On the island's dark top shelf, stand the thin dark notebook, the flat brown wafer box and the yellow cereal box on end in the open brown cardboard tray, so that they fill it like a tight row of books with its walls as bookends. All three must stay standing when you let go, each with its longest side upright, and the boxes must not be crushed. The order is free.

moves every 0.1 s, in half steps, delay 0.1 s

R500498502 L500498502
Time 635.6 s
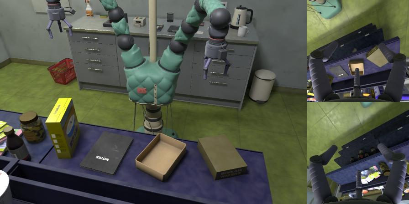C535 R372608559500600500598500482102e417557634 L563625476500600500598500482102e565569564

L500500496498498500500
L502506488496496502493
L501516468490492504500
L502530446484486507485
L501542424476480507500
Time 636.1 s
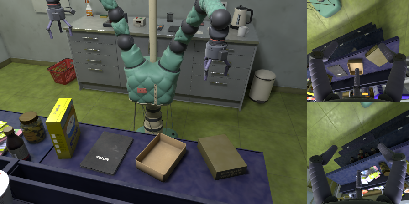C535 R372608559500600500598500482102e417557634 L563627473499600497599501484100e565571562

R502496502 L502554406472474509486
L502558394468472511500
L502562388466470511492
L503562386464470511500
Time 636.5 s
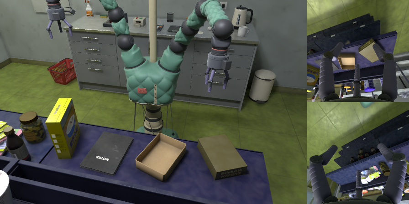C535 R372608559500600500598500482102e417557634 L563637455495598480600506500074e565577555

L503562386464470511493
L502560388464470511500
L502560388464470511500
L502560388464470511500
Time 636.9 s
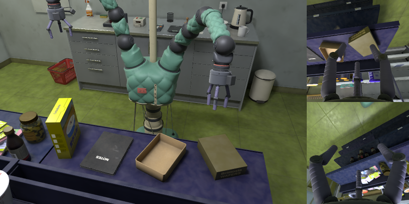C535 R372608559500600500598500482102e417557634 L564648436494592461598513515067e565585547

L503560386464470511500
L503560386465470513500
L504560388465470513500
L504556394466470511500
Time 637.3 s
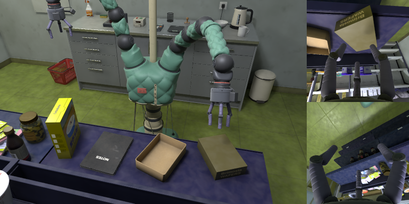C535 R372608559500600500598500482102e417557634 L564659417496582443593524528067e563596538

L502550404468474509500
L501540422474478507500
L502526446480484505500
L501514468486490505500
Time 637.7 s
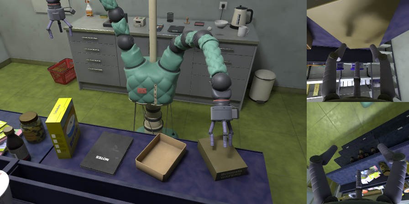C535 R372608559500600500598500482102e417557634 L564667403500573432587533536067e560609531

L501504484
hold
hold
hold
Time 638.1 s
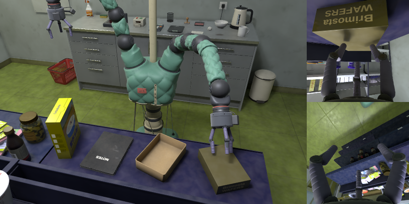C535 R372608559500600500598500482102e417557634 L564668400501571429586536537067e560611530

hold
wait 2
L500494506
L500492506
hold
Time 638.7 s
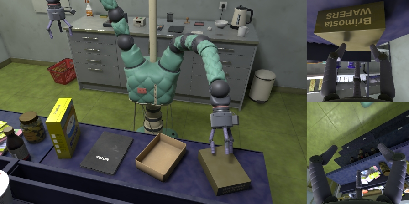C535 R372608559500600500598500482102e417557634 L564667400501571429586536537067e560611530

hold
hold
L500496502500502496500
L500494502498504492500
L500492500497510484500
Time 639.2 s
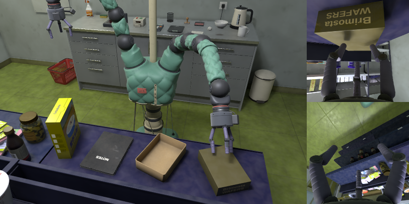C535 R372608559500600500598500482102e417557634 L564667400502570429587533535067e560610530

L498488498497516476500
L498486494497522470500
L498484492495526464500
L500484490494528462500
